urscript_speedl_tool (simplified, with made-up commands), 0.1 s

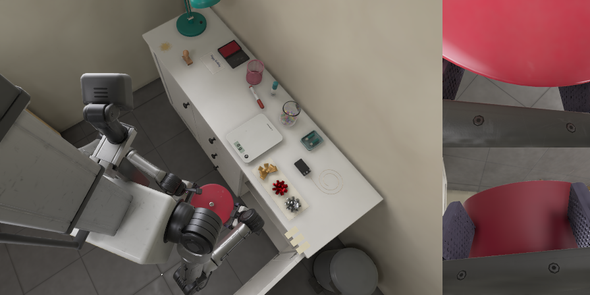R 20 1351 191, -45 87 22, -42 1 -91, 94. L -172 1356 278, 45 87 -21, -40 -1 -92, 94. Base. Camera 2028, -2 93 37, 100 3 0

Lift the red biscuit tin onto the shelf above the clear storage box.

right: speedl(in_tool([0.000, 0.000, 0.000, 0.00, 0.00, 0.00]), a=5)
right: rq_move(0)
left: speedl(in_tool([0.000, 0.000, 0.000, 0.00, 0.00, 0.00]), a=5)
left: rq_move(0)
set_base([0.023, -0.017, -0.11])
